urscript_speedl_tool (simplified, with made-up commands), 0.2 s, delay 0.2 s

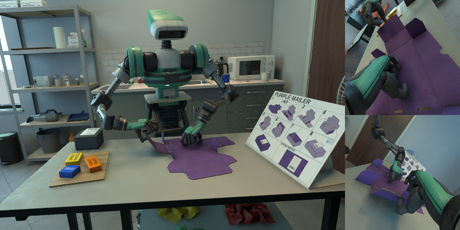R -113 376 1034, 59 80 6, 80 -59 6, 29, tips 16 16 107, 16 78 108, 6 43 74, -10 40 66, -21 39 60. L 77 457 1086, 0 100 -1, 91 0 41, 30, tips 16 -16 107, 16 -78 108, 7 -43 74, -10 -40 66, -21 -39 60. Base. Camera 456, -1 25 97, 100 5 0

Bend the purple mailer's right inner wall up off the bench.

right: speedl(in_tool([0.014, 0.087, 0.001, 0.65, 0.02, 0.00]), a=5)
right: rq_move(176)
right: set_thumb([0.000, 0.000, 0.000])
right: set_index([0.000, 0.000, 0.000])
right: set_middle([0.000, 0.000, 0.000])
right: set_ring([0.000, 0.000, 0.000])
right: set_little([0.000, 0.000, 0.000])
left: speedl(in_tool([0.000, 0.000, 0.000, 0.00, 0.00, 0.00]), a=5)
left: rq_move(173)
left: set_thumb([0.000, 0.000, 0.000])
left: set_index([0.000, 0.000, 0.000])
left: set_middle([0.000, 0.000, 0.000])
left: set_ring([0.000, 0.000, 0.000])
left: set_little([0.000, 0.000, 0.000])
set_base([0.000, 0.000, 0.00])
